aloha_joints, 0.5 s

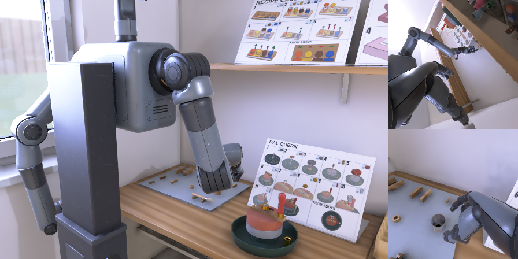R joints 3 18 -37 95 9 -46 49, 514 -42 79, -5 42 -91, 100 0 -5, 35, tips 17 11 123, 27 81 125, 6 44 75, -13 40 67. L joints -53 13 -20 63 -10 104 -91, 91 265 114, 88 34 32, -28 93 -22, 96, tips 17 13 122, 29 -106 123, 6 -107 125, -18 -107 121. Torso joints 851. Base. Camera -547 -792 614, 73 64 -23, 66 -75 0
[-0.922, 0.232, -0.345, 1.093, -0.166, 1.808, -1.581, 1.00, 0.017, 0.013, 0.122, 0.029, -0.106, 0.123, 0.006, -0.107, 0.125, -0.018, -0.107, 0.121, 0.046, 0.306, -0.647, 1.665, 0.164, -0.803, 0.858, 0.36, 0.017, 0.011, 0.123, 0.027, 0.081, 0.125, 0.006, 0.044, 0.075, -0.013, 0.040, 0.067, 0.851, 0.000, 0.000, 0.000]

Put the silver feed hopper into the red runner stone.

[-0.922, 0.231, -0.345, 1.093, -0.166, 1.808, -1.581, 1.00, 0.017, 0.013, 0.122, 0.029, -0.106, 0.124, 0.006, -0.107, 0.125, -0.018, -0.107, 0.121, 0.051, 0.227, -0.681, 1.558, 0.088, -0.744, 0.881, 0.36, 0.017, 0.012, 0.124, 0.027, 0.082, 0.125, 0.006, 0.044, 0.075, -0.013, 0.040, 0.067, 0.851, 0.000, 0.000, 0.000]
